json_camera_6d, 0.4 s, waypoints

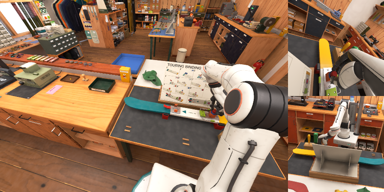R 482 94 700, 1 70 71, 68 52 -52, 18, tips 21 46 177, 33 85 177, 8 85 178, -15 61 79, -31 60 72. Base. Camera 700, 0 -71 -70
{"arm": {"position": [0.482, 0.094, 0.700], "rotation": [0.733, -0.488, 0.474, 0.680, 0.515, -0.521], "gripper": 0.018, "thumb": [0.021, 0.046, 0.177], "index": [0.033, 0.085, 0.177], "middle": [0.008, 0.085, 0.178], "ring": [-0.015, 0.061, 0.079], "little": [-0.031, 0.060, 0.072]}, "base": [0.000, 0.000, 0.000]}

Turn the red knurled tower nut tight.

{"arm": {"position": [0.483, 0.095, 0.700], "rotation": [0.993, 0.082, -0.085, -0.118, 0.697, -0.707], "gripper": 0.003, "thumb": [0.023, 0.062, 0.173], "index": [0.032, 0.079, 0.175], "middle": [0.008, 0.078, 0.175], "ring": [-0.015, 0.062, 0.079], "little": [-0.031, 0.060, 0.072]}, "base": [0.000, 0.000, 0.000]}
